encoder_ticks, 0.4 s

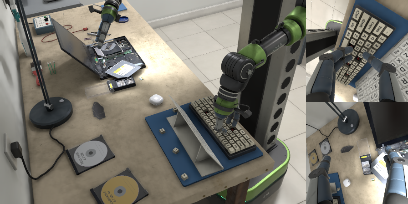R joints 39 -5 98 64 -83 68, 509 -365 222, 56 7 -83, -39 -86 -33, 126, tips 0 -75 146, 12 74 147, -12 74 147. L joints -3 -18 97 -6 -53 -166, 346 210 71, -23 -4 -97, 96 15 -23, 23, tips 0 22 146, 12 -18 147, -12 -18 147. Torso joints 773. Base. Camera 943 698 824, -41 -65 -64, -81 58 -7
2487,1996,3167,2781,1108,2818,126,0,-75,146,12,74,147,-12,74,147,2014,1842,3153,1975,1443,163,23,0,22,146,12,-18,147,-12,-18,147,773,0,0,2048

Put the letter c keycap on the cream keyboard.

2486,1996,3167,2780,1109,2818,126,0,-75,146,12,74,147,-12,74,147,1921,1760,3261,1853,1582,375,21,0,19,146,12,-19,147,-12,-18,147,773,0,0,2048
